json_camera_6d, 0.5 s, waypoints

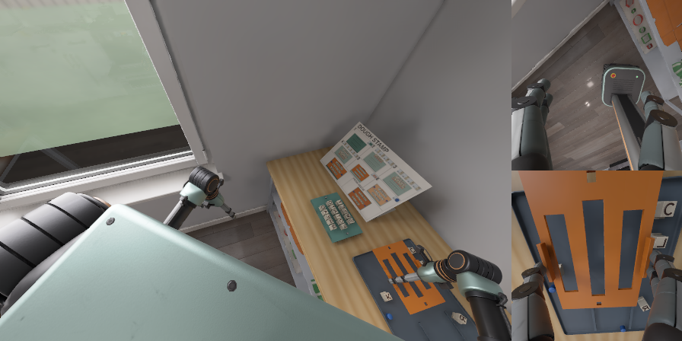R 589 400 652, 1 58 81, 97 -20 13, 126, tips 0 -81 142, 12 80 143, -12 80 143. L -162 167 729, 0 58 81, 92 32 -23, 126, tips 0 75 145, 12 -74 147, -12 -74 147. Base. Camera 844, 0 -58 -81
{"right": {"position": [0.589, 0.400, 0.652], "rotation": [-0.241, -0.788, 0.567, 0.970, -0.203, 0.131], "gripper": 0.126, "thumb": [0.000, -0.081, 0.142], "index": [0.012, 0.080, 0.143], "middle": [-0.012, 0.080, 0.143]}, "left": {"position": [-0.162, 0.167, 0.729], "rotation": [0.390, -0.747, 0.538, 0.921, 0.316, -0.229], "gripper": 0.126, "thumb": [0.000, 0.075, 0.145], "index": [0.012, -0.074, 0.147], "middle": [-0.012, -0.074, 0.147]}, "base": [0.000, 0.000, 0.000]}

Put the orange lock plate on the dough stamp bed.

{"right": {"position": [0.499, 0.321, 0.689], "rotation": [-0.256, -0.785, 0.564, 0.967, -0.211, 0.145], "gripper": 0.126, "thumb": [0.000, -0.071, 0.146], "index": [0.012, 0.071, 0.147], "middle": [-0.012, 0.073, 0.146]}, "left": {"position": [-0.162, 0.167, 0.730], "rotation": [0.390, -0.746, 0.539, 0.921, 0.315, -0.230], "gripper": 0.126, "thumb": [0.000, 0.075, 0.145], "index": [0.012, -0.074, 0.147], "middle": [-0.012, -0.074, 0.147]}, "base": [0.000, 0.000, 0.000]}
